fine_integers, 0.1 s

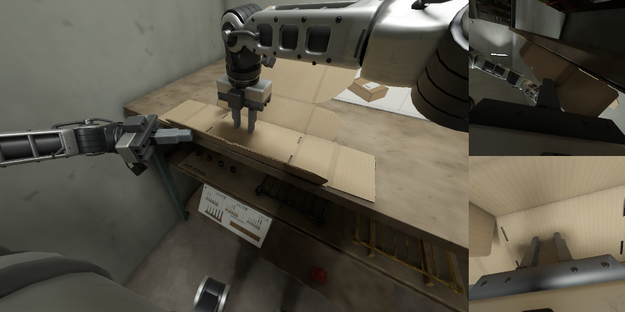R 481 131 17, 11 -2 -99, -18 -98 0, 30. L 360 226 46, 34 -94 5, 94 34 0, 0. Base. Head 20 45. Camera 116 28 278, 67 24 -70, 34 -94 0
48051,13144,1670,31162,-2876,1684,3001,36033,22643,4574,9187,13098,-9619,0,0,0,0,3455,7818

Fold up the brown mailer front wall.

48042,13175,779,31162,-2884,1663,3001,38703,22089,6367,10184,14620,-9035,0,4,-1,0,3436,7804
